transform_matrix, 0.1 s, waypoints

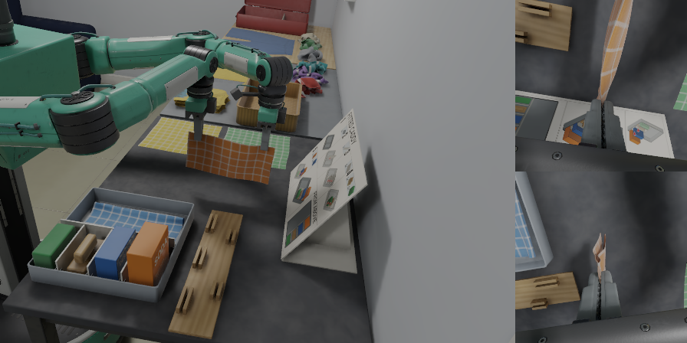R 546 112 993, 1 0 -100, -14 99 0, 2. L 732 134 996, 0 -1 -100, -13 99 -1, 2. Base. Camera 912 -823 1523, -16 83 -53, 96 26 11
right matrix: -0.990 -0.142 0.010 0.546 -0.142 0.990 0.001 0.112 -0.010 0.000 -1.000 0.993; gripper: 0.002
left matrix: -0.991 -0.131 0.001 0.732 -0.131 0.991 -0.005 0.134 0.000 -0.006 -1.000 0.996; gripper: 0.002
base: 0.000 0.000 0.000

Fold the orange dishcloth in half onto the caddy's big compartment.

right matrix: -0.990 -0.144 0.007 0.513 -0.144 0.990 -0.012 0.058 -0.006 -0.013 -1.000 0.995; gripper: 0.000
left matrix: -0.992 -0.128 -0.001 0.698 -0.128 0.992 -0.013 0.080 0.003 -0.013 -1.000 0.998; gripper: 0.003
base: 0.000 0.000 -0.001
